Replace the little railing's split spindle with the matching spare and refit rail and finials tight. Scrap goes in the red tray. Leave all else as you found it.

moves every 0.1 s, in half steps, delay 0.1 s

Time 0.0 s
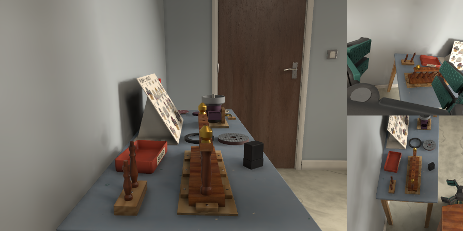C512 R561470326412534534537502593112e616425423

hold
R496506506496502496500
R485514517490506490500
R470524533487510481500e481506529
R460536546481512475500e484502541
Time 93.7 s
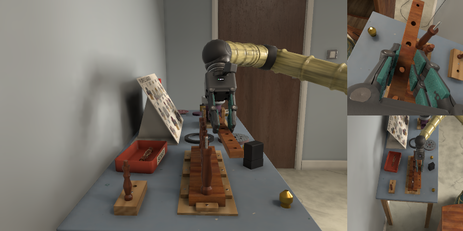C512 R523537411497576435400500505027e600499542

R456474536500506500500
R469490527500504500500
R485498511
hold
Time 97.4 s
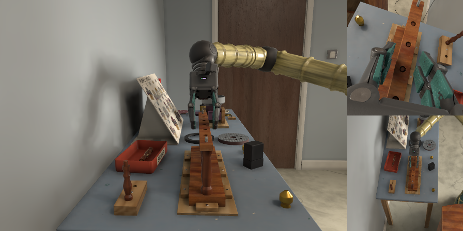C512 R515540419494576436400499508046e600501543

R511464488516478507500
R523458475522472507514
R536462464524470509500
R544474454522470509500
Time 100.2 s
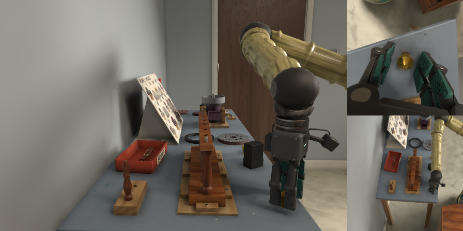C512 R555575378500600500437500422046e571484492

hold
R500500500500500500469
hold
hold
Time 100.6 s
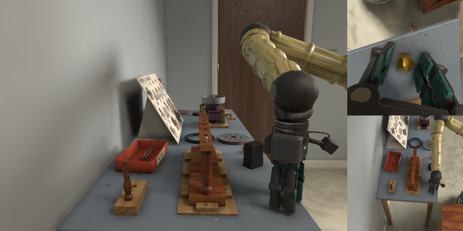C512 R555576378500600500437500422038e571484492

hold
hold
hold
R500482500500490500500
R498464500500480500500
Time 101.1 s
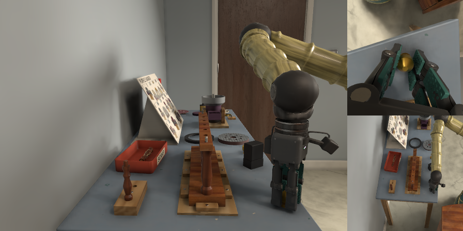C512 R555576378500600500437500422024e571484492

R486448499500472500500
R470438501500468500500
R454430502502466500500
R444424503502464500500
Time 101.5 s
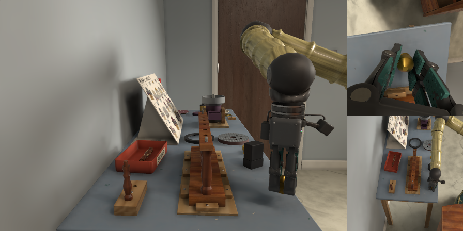C512 R552565379500600499453499411024e572482494

R440422503500464500500
R440422503500466500500
R440422503500466500500
R440422503502464502500
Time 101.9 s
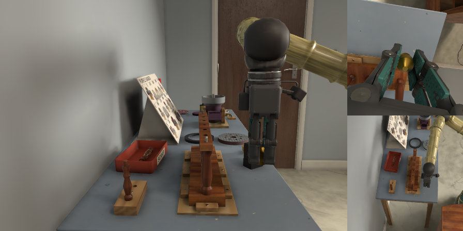C512 R539548380501600499479499402024e573480494

R442422503502464502500
R444426503500464502500
R446444503500464500500
R448466504502464500500
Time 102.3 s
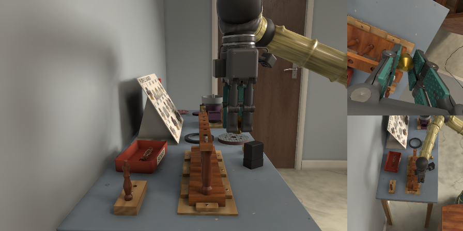C512 R526531381500600499506499400024e573478491

R450500502502466502500
R452528502500466502500
R462536504500470500500
R476530503500478500500
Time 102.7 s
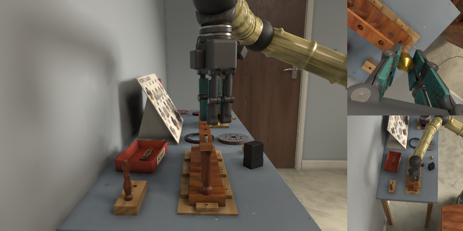C512 R515529381500600500533500405024e569482487

R492514500500488502500
hold
R500500500
hold
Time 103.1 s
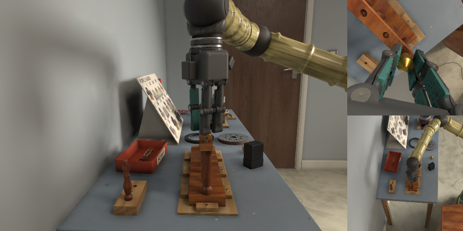C512 R512533382500600500543500410024e568485487

hold
hold
R502500498
R502506500
R500510500
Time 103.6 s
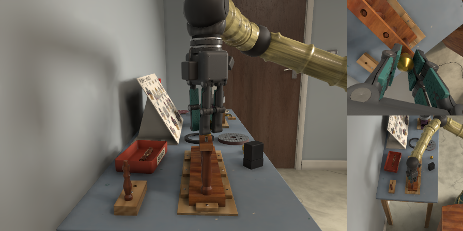C512 R512534382500600500542500409024e568485487

R500510500
R500508500
R500510498
R500512498
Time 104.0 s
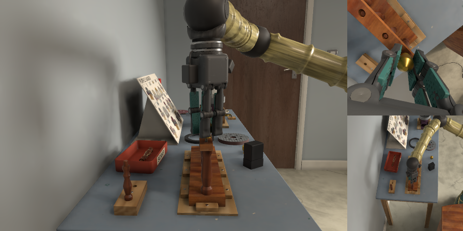C512 R512536382500600500542500409024e567486488

R500510498
R500506498
R502504498
hold
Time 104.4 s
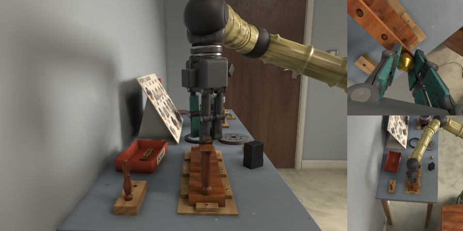C512 R512537382500600500542500409024e567487488

hold
R502504498500514500500
R502504500500530500500
R502504500500546500500
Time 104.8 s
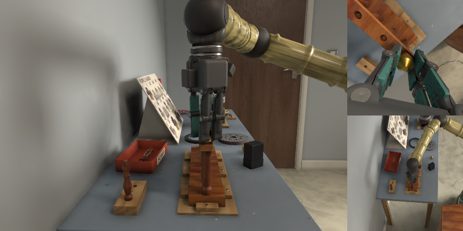C512 R512537382500600500536500407024e567487488

R502504500500564500500
R502504498500584500500
R502504500500598500500
R500504500500604500500
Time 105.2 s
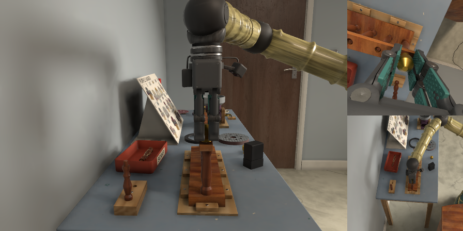C512 R512537382500600500473500404024e570481487

R500504500500606500500
R500504500500606500500
R500504500500606500500
R500504500500606502500
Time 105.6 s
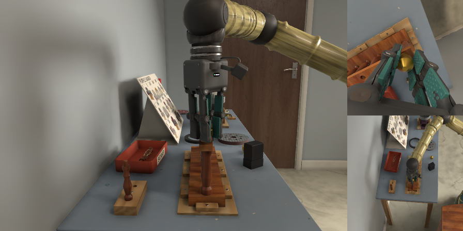C512 R512537382500600500418500443024e572475485

R500504500500606502500
R500504500500606502500
R500504502500608502500
R500502502500612502500
